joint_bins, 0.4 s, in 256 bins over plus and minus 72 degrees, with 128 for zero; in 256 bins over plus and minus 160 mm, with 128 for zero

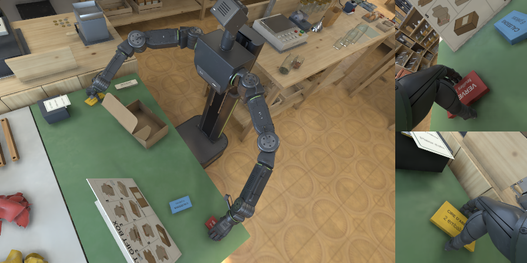R joints 87 34 -121 54 67 -66 106, 640 -402 13, 0 0 -100, 32 -95 0, 74, tips 13 -4 105, 17 83 105, 3 82 105, -10 82 103, -23 81 89. L joints 76 66 -106 48 128 -31 -34, 552 596 14, 0 0 -100, -100 -5 0, 72, tips 13 3 104, 18 -82 105, 4 -82 105, -10 -82 102, -23 -81 89. Torso joints 692. Base. Camera 821 521 1036, -45 -31 -84, -75 64 16

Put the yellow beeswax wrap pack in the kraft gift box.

128 128 128 128 128 128 128 190 128 131 128 128 123 128 128 123 128 128 124 128 128 121 130 128 128 128 128 128 128 128 168 128 122 128 128 134 128 128 133 128 128 133 128 128 134 129 128 128 128 128
